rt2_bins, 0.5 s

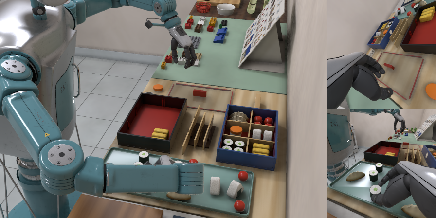R 448 -306 836, -63 13 -77, 20 98 0, 13, tips 15 26 124, 15 65 126, 7 43 69. L 529 259 911, 0 0 -100, -77 64 0, 40, tips 15 -20 124, 21 -74 125, 4 -74 125. Base. Camera 550 -1079 1590, -6 83 -55, 100 6 -1

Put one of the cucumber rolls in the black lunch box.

0 127 131 158 127 128 132 255 128 128 128 128 128 128 128 128 128 128 128 128 128 128 128 149 128 128 128 128 128 128 128 128 128 128 128 128
